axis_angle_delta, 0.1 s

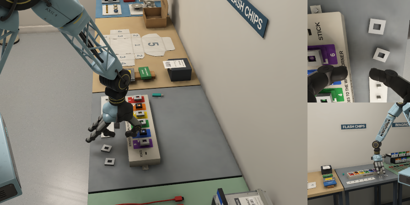R 557 18 65, 0 0 -100, -88 48 0, 38, tips 0 -32 158, 30 120 161, 0 29 160, -30 120 161. Camera 258 -768 899, 39 68 -62, 87 -49 1

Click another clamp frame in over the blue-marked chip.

position: -4.5 -3.3 -0.7; rotation: 0.00 0.00 -1.00 2.5; gripper: 3.9; thumb: 0.0 0.0 0.0; index: 0.0 0.5 -0.4; middle: 0.0 0.0 0.0; ring: 0.0 0.4 -0.4
